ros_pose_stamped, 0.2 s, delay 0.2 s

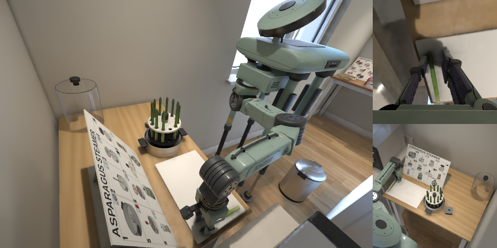R 700 392 873, -6 1 -100, -10 -100 0, 29. Base. Camera 925 543 1423, -45 -67 -59, -87 47 12
pose: {position: {x: 0.6998, y: 0.3921, z: 0.8726}, orientation: {x: -0.998, y: 0.048, z: 0.030, w: 0.002}}
gripper: {position: 0.0293}
base: {forward: 0.0000, left: 0.0000, turn_left: 0.000}

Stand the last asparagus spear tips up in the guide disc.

pose: {position: {x: 0.6998, y: 0.3911, z: 0.8716}, orientation: {x: -0.998, y: 0.048, z: 0.030, w: 0.001}}
gripper: {position: 0.0082}
base: {forward: 0.0001, left: 0.0000, turn_left: 0.000}
